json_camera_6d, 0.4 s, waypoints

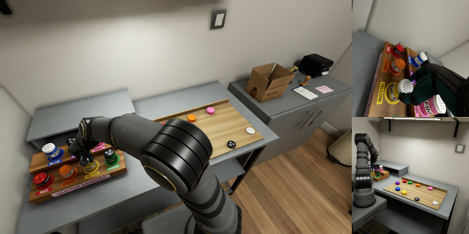R -335 154 597, 0 70 71, -97 -17 17, 21, tips 14 16 104, 13 61 105, 5 37 53. Base. Camera 1484, 0 -70 -71
{"arm": {"position": [-0.335, 0.154, 0.597], "rotation": [-0.244, 0.690, -0.682, -0.970, -0.173, 0.172], "gripper": 0.021, "thumb": [0.014, 0.016, 0.104], "index": [0.013, 0.061, 0.105], "middle": [0.005, 0.037, 0.053]}, "base": [0.000, 0.000, 0.000]}

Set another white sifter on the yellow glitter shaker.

{"arm": {"position": [-0.335, 0.156, 0.599], "rotation": [-0.244, 0.690, -0.682, -0.970, -0.173, 0.173], "gripper": 0.006, "thumb": [0.013, 0.030, 0.101], "index": [0.014, 0.049, 0.102], "middle": [0.005, 0.037, 0.053]}, "base": [0.000, 0.000, 0.000]}
